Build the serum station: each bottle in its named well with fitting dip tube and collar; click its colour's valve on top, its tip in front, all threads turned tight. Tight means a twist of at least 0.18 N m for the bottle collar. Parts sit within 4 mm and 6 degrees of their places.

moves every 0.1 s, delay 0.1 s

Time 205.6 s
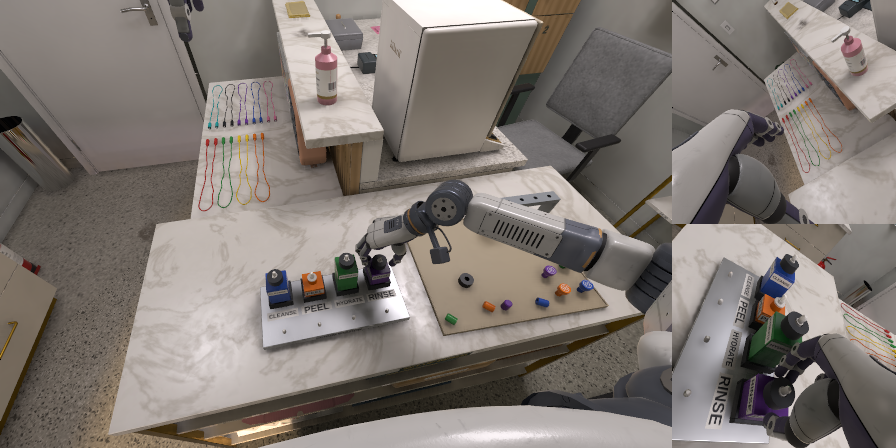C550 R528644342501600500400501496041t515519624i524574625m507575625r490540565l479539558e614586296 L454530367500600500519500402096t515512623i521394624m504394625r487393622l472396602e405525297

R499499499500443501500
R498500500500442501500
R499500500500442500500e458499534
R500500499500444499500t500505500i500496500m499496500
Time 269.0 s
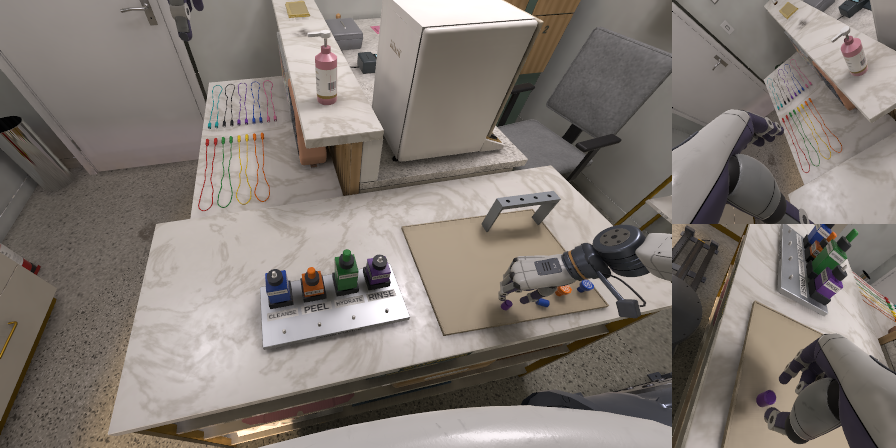C550 R604656323500600500401500516017t515524624i515570626m506543574r490540566l478539559e638550267 L454529367500600500519500402096t515512623i521394624m504394625r487393622l472396602e405525296

hold
R500507500500499500500
R499515500t500505500i500494500
R499518500
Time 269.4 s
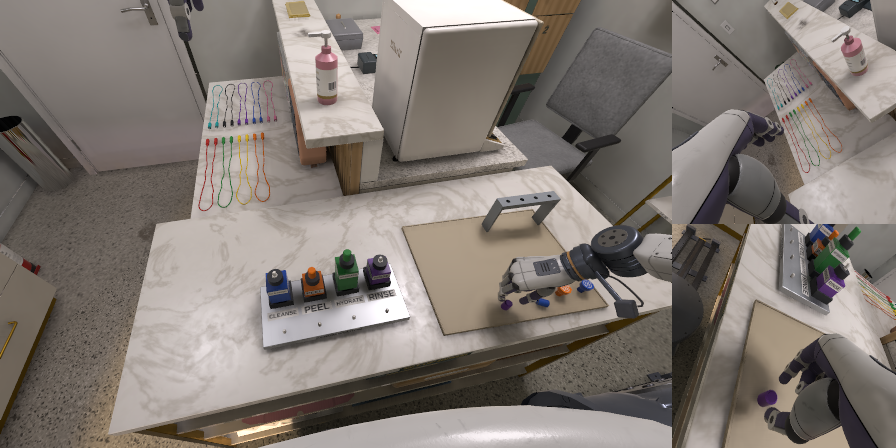C550 R604657323500600500401500515017t515524624i515570626m506543574r490540566l478539559e638551267 L454529367500600500519500402096t515512623i521394624m504394625r487393622l472396602e405525296

R500515500t500505500i500494500
R500509500t500504500i501494500
Rt500504500i501494500
Rt500504500i501494500
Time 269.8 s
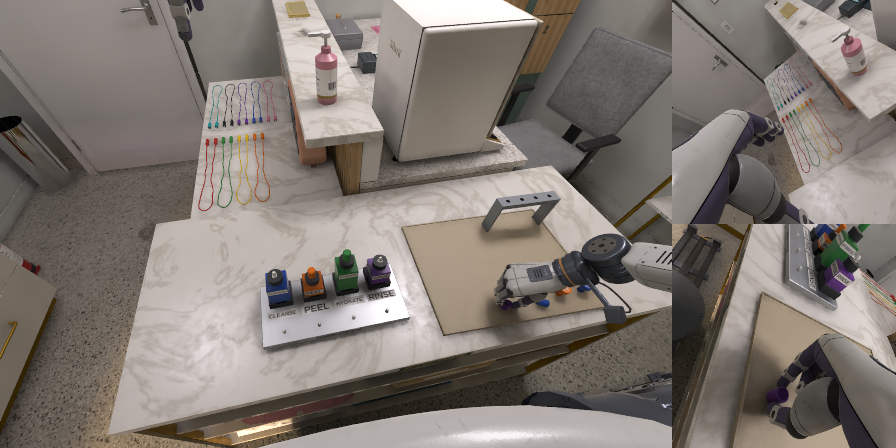C550 R603662323500600500401500515007t515531625i516561626m506543574r490540566l478539559e638557267 L454529367500600500519500402096t515512623i521394624m504394625r487393622l472396602e405525296

Rt500501499i500497499
Rt501507498i501492497m500500499r500500499
Rt501513496i502487495m500500497r500500497l501500497
Rt501517495i502485495
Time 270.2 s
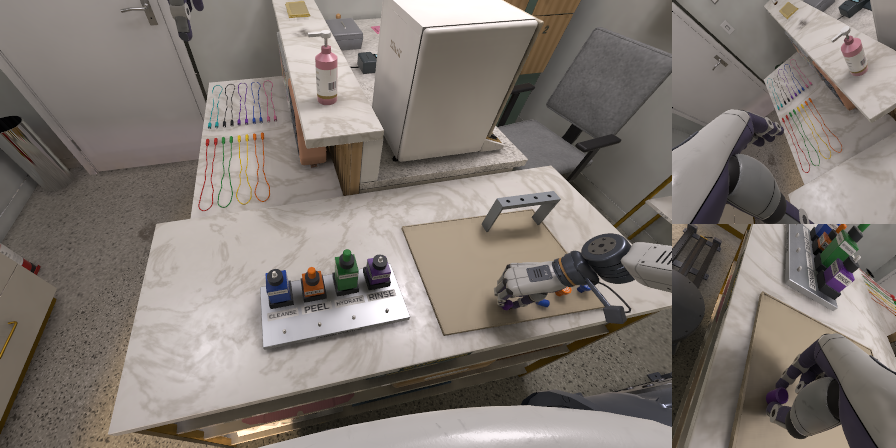C550 R604662323500600500401500515005t515531624i516559625m506543574r490540565l478539559e638557267 L454529367500600500519500402096t515512623i521394624m504394625r487393622l472396602e405525296

Ri502486495m500500497r500500497
R500498500i502485495m500500497r500500497l501501497
R497487501m500500497r500500497
R491475502500500501500m500500497r500500497
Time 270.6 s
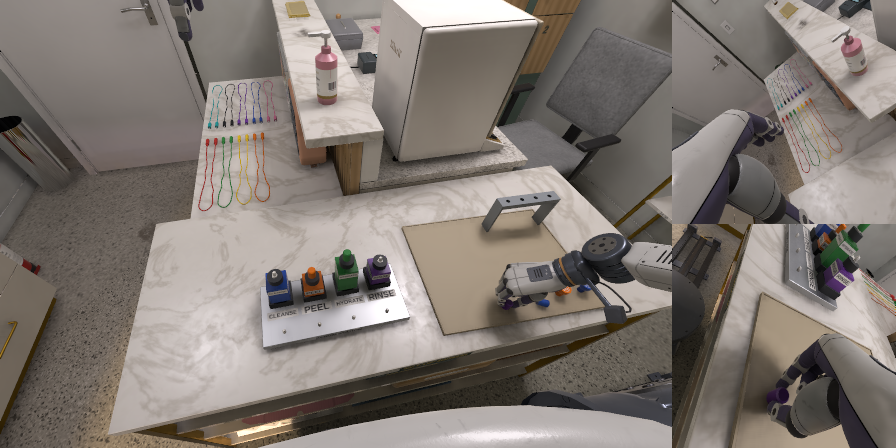C550 R603662323500600500401500515004t515532624i516559625m506544570r490540561l479540555e638556267 L454529367500600500519500402096t515512623i521394624m504394625r487393622l472396602e405525296

R478471505t502516495m500500497r500500497l500500498
R464473508
R455476510m500500497r500501498l500500498
R454479511
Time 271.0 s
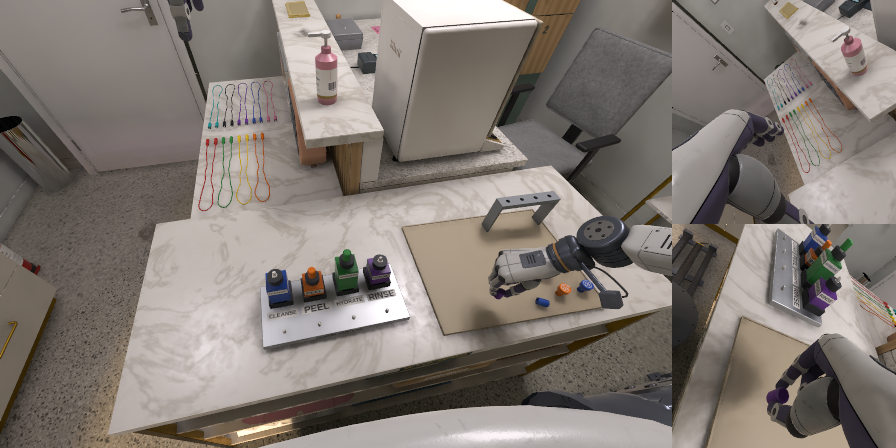C550 R591649327500600500401500515004t515532624i516559626m507544566r491540558l479540553e638551267 L454529367500600500519500402096t515512623i521394624m504394625r487393622l472396602e405525297

R454480511
R454480511m500501498r499501499l500501499
R453479511
R453480510
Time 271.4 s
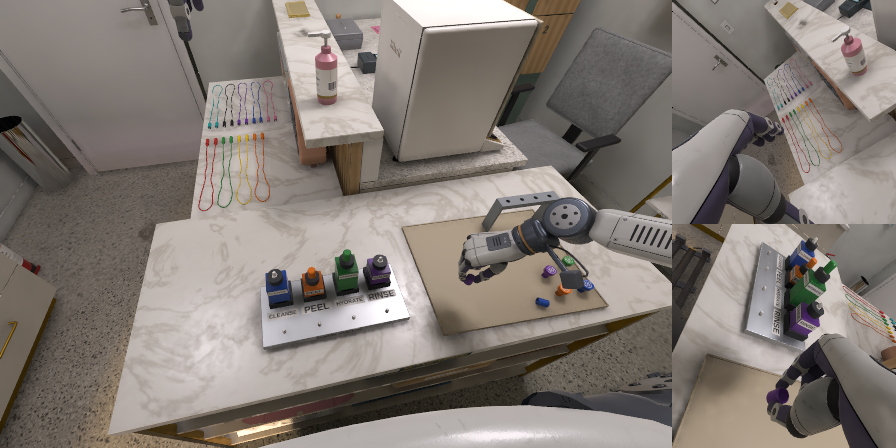C550 R574642331500600500401500515005t515532624i516559626m507544564r490541557l479541552e638556269 L454529367500600500519500402096t515512623i521394624m504394625r487393622l472396602e405525296

R454480510r500501499l500501499
R454480510e487529519
R454479511e484529523
R454480511e480528527
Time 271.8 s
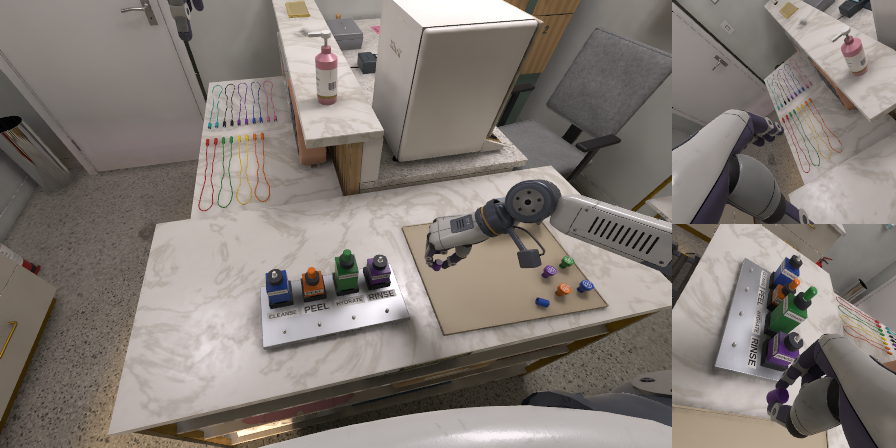C550 R555634335500600500401500515005t515532624i516559626m507545563r490542556l478542551e634569274 L454529367500600500519500402096t515512623i521394624m504394625r487393622l472396602e405525296

R453480510e476529529
R454481511
R457491510
R462504508
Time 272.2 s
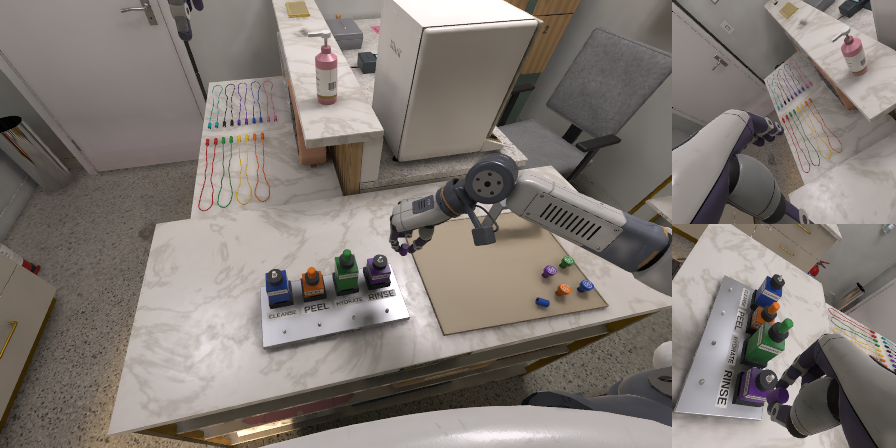C550 R534625340500600500401500515005t515532624i516559626m507545563r490542556l478542551e622583289 L454529367500600500519500402096t515512623i521394624m504394625r487393622l472396602e405525296

R477516504
R491520502
R500514500
hold
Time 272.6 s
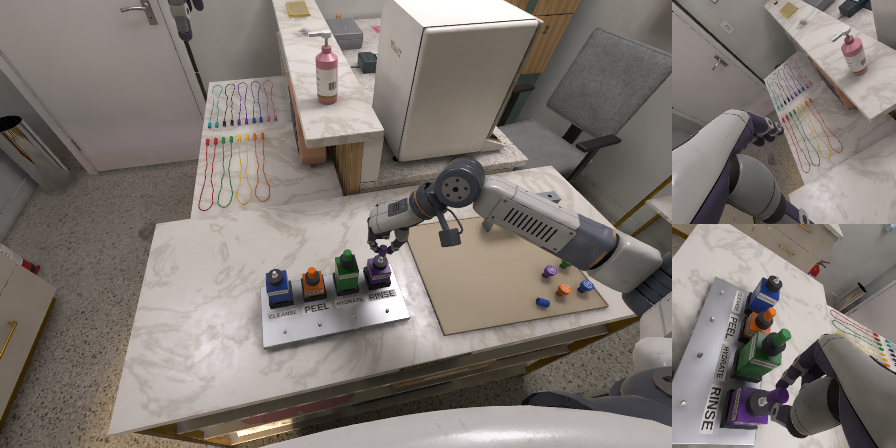C550 R528632342500600500401500515005t515532624i516559626m507545563r490542556l478542551e617588292 L454529367500600500519500402096t515512623i521394624m504394625r487393622l472396602e405525296

R501501500
hold
R500501500500500499500
R500503500
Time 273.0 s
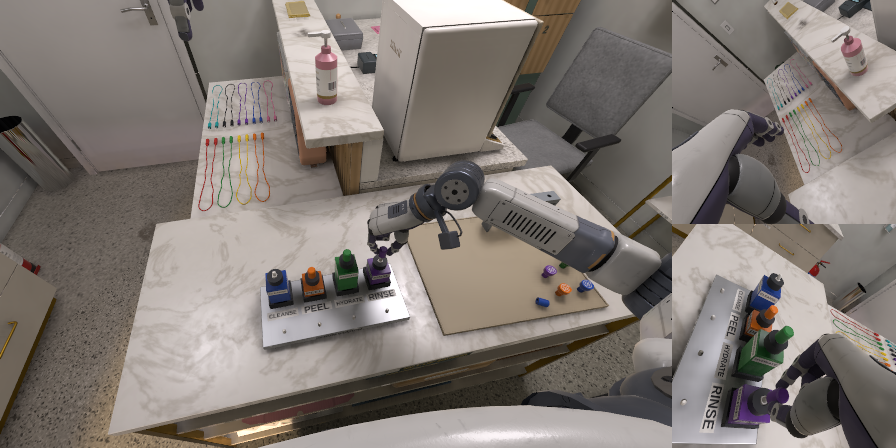C550 R528632342500600500401500515005t515532624i516559626m507545563r490542556l478542551e617588291 L454529367500600500519500402096t515512623i521394624m504394625r487393622l472396602e405525296

R499506500
R499509500
R500509500
R500509500
